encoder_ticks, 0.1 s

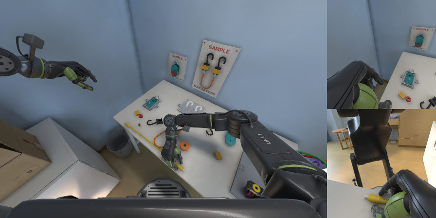R joints 64 16 -103 82 119 -90 -66, 236 -72 793, -45 -47 -76, -77 63 7, 11, tips 18 29 124, 15 67 126, 6 43 75, -10 40 66, -21 39 60. L joints 80 81 -63 113 93 -60 48, 472 301 1112, 6 -51 -86, -100 -9 -1, 22, tips 15 -21 124, 15 -72 125, 7 -43 74, -10 -40 66, -21 -39 59. Torso joints 429. Base. Head 0 50. Camera 99 3 1393, 64 0 -77, 0 -100 0
2774,2235,871,2980,3397,1028,1293,11,18,29,124,15,67,126,6,43,75,-10,40,66,-21,39,60,2960,2975,1337,3330,3103,1369,2592,22,15,-21,124,15,-72,125,7,-43,74,-10,-40,66,-21,-39,59,429,0,0,2048,2048,2617

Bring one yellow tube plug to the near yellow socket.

2769,2236,868,2977,3393,1030,1288,15,11,26,125,15,64,126,6,43,75,-10,40,65,-21,39,59,2960,2974,1337,3330,3102,1368,2593,22,15,-20,125,15,-72,125,7,-43,75,-10,-40,66,-21,-40,59,428,0,0,2048,2048,2617
